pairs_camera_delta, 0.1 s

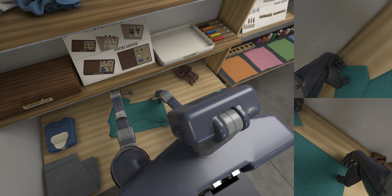R 91 18 1240, 2 55 84, -23 -81 54, 36, tips 15 21 124, 21 72 125, 4 73 125, -12 73 122, -28 75 109. L -210 6 1253, 1 55 84, 23 81 -54, 36, tips 15 -21 124, 21 -73 125, 4 -72 125, -13 -73 122, -28 -75 109. Base. Camera 1063, -1 -55 -84

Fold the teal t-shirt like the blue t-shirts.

R: position x=+0 y=+2 z=+2 grip=-1 thumb thumb_x=+0 thumb_y=+1 thumb_z=+0 index index_x=+0 index_y=+0 index_z=+0 middle middle_x=+0 middle_y=+1 middle_z=+0 ring ring_x=-1 ring_y=+0 ring_z=+1 little little_x=+0 little_y=+0 little_z=+0 | L: position x=+0 y=+2 z=+2 rotation rx=-0.1 ry=+0.0 rz=+0.0 grip=+1 thumb thumb_x=+0 thumb_y=+0 thumb_z=+0 index index_x=+0 index_y=-1 index_z=+0 middle middle_x=+0 middle_y=+0 middle_z=+0 ring ring_x=+0 ring_y=+0 ring_z=+0 little little_x=+0 little_y=+0 little_z=+0 | base forward=+0 left=+0 turn_left=+0.0
